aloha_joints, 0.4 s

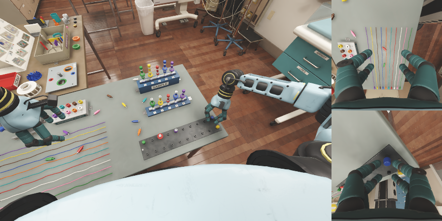R joints 59 68 -84 99 -82 82 -32, 351 -298 38, -37 23 -90, -52 -85 0, 22, tips 19 -19 131, 19 19 131, -19 19 131, -19 -19 131. L joints 81 91 -67 139 -79 99 -121, 314 303 253, 0 0 -100, -98 -19 0, 61, tips 18 38 131, 19 -39 131, -19 -38 131, -19 38 131. Torso joints 776. Base. Head -10 60. Camera 118 -11 609, 49 -9 -87, -17 -99 0
[1.410, 1.589, -1.168, 2.423, -1.384, 1.722, -2.106, 0.54, 0.018, 0.038, 0.131, 0.019, -0.039, 0.131, -0.019, -0.038, 0.131, -0.019, 0.038, 0.131, 1.033, 1.192, -1.474, 1.733, -1.428, 1.425, -0.551, 0.20, 0.019, -0.019, 0.131, 0.019, 0.019, 0.131, -0.019, 0.019, 0.131, -0.019, -0.019, 0.131, 0.776, 0.000, 0.000, 0.000, -0.173, 1.050]

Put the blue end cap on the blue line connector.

[1.410, 1.589, -1.168, 2.423, -1.384, 1.722, -2.106, 0.54, 0.018, 0.038, 0.131, 0.019, -0.038, 0.131, -0.019, -0.039, 0.131, -0.019, 0.038, 0.131, 1.031, 1.190, -1.474, 1.730, -1.429, 1.423, -0.552, 0.00, 0.019, -0.010, 0.132, 0.019, 0.011, 0.131, -0.019, 0.012, 0.131, -0.019, -0.009, 0.131, 0.776, 0.000, 0.000, 0.000, -0.173, 1.050]
